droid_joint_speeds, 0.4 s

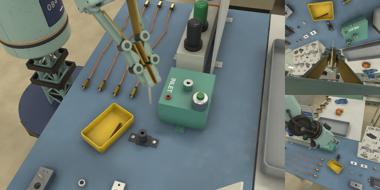R joints 33 31 135 3 -22 -2, 641 -411 214, 49 -35 -80, 57 82 0, 4. Torso joints 165. Camera 785 -800 646, -25 59 -76, 95 30 -7

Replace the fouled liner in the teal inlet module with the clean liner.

[-0.27, -0.02, 0.00, -0.06, 0.02, -0.01, 1.00, 0.000]
